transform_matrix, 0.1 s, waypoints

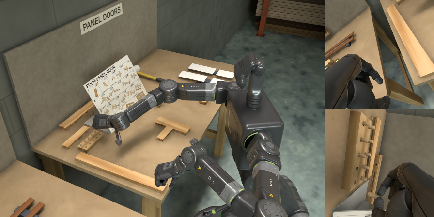R 703 -249 78, 6 -82 -57, 100 7 0, 0, tips 18 36 106, 19 54 108, 7 45 65, -10 42 57, -22 41 52. L 404 247 151, 0 -1 -100, -94 34 0, 14, tips 15 -26 125, 15 -68 125, 6 -44 74, -10 -40 66, -21 -39 60. Base. Camera 482 1101 1100, -6 -82 -57, -100 7 1
right matrix: -0.042 0.997 0.059 0.703 0.568 0.073 -0.820 -0.249 -0.822 -0.001 -0.570 0.078; gripper: 0.000; thumb: 0.018 0.036 0.106; index: 0.019 0.054 0.108; middle: 0.007 0.045 0.065; ring: -0.010 0.042 0.057; little: -0.022 0.041 0.052
left matrix: -0.344 -0.939 -0.004 0.404 -0.939 0.344 -0.011 0.247 0.012 0.000 -1.000 0.151; gripper: 0.014; thumb: 0.015 -0.026 0.125; index: 0.015 -0.068 0.125; middle: 0.006 -0.044 0.074; ring: -0.010 -0.040 0.066; little: -0.021 -0.039 0.060
base: 0.000 0.000 0.000

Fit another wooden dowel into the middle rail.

right matrix: -0.044 0.998 0.053 0.652 0.568 0.069 -0.820 -0.250 -0.822 -0.006 -0.570 0.082; thumb: 0.018 0.039 0.105; index: 0.019 0.050 0.106; ring: -0.011 0.042 0.057; little: -0.021 0.040 0.053
left matrix: -0.342 -0.940 -0.004 0.404 -0.939 0.342 -0.013 0.246 0.013 -0.001 -1.000 0.152; gripper: 0.015; thumb: 0.015 -0.026 0.124; index: 0.015 -0.068 0.126; middle: 0.006 -0.043 0.074; little: -0.021 -0.039 0.061
base: 0.000 0.001 0.001
